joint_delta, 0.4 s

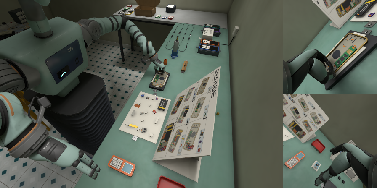R joints 144 108 -124 130 -119 73 -149, 438 -324 267, 0 0 -100, 100 0 0, 81, tips 13 -10 103, 18 89 104, 3 90 105. L joints 14 83 -26 118 59 -56 66, 450 382 16, 0 0 -100, -100 -1 0, 0, tips 15 -33 90, 16 -42 91, 5 -37 58. Torso joints 217. Base. Camera 627 -355 629, -27 62 -74, 93 38 -2

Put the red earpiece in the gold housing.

R500500500500500500500500 L500503501502503499501500t500498499i500502500m500500501 B500500500
